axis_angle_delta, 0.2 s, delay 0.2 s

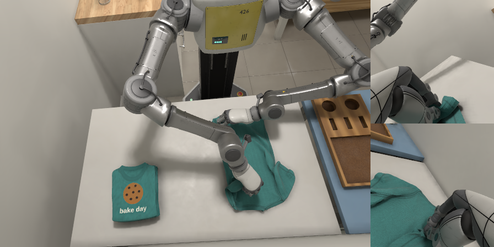R 714 -13 52, 0 0 -100, 82 57 1, 0, tips 20 55 130, 25 62 136, 6 58 134, -11 55 132. L 436 -69 32, 0 -48 -88, 0 88 -48, 0, tips 19 -49 132, 26 -61 137, 9 -57 135, -11 -52 131. Base. Camera 868 -201 938, -45 -4 -89, 8 99 -8

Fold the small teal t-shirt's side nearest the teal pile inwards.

right position: -0.6 -1.6 -0.6; rotation: 0.00 0.00 1.00 7.8; thumb: 0.3 3.0 -2.0; index: -0.4 -2.7 -1.3; middle: 0.0 -1.1 -0.6; ring: 0.0 0.0 0.0
left position: -0.1 0.2 -0.1; rotation: 0.01 -0.66 0.75 0.7; thumb: 0.5 -3.5 -2.2; index: -0.7 3.1 -1.5; middle: -0.3 1.3 -0.7; ring: 0.0 0.0 0.0
base: 0.0 0.0 0.0
